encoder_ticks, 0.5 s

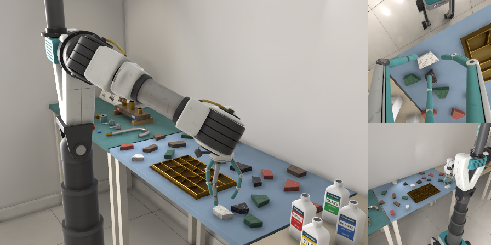R joints 57 52 -89 121 60 -80 31, 444 -194 67, 0 0 -100, 76 65 0, 74, tips 0 -45 199, 37 21 199, -37 22 199. Torso joints 490. Base. Camera -234 -1247 752, 43 85 -31, 89 -45 0
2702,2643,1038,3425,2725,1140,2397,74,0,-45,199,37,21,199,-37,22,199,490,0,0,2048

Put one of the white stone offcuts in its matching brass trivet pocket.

2682,2640,1030,3404,2704,1160,2393,86,0,-49,200,43,25,200,-42,25,200,490,0,0,2048
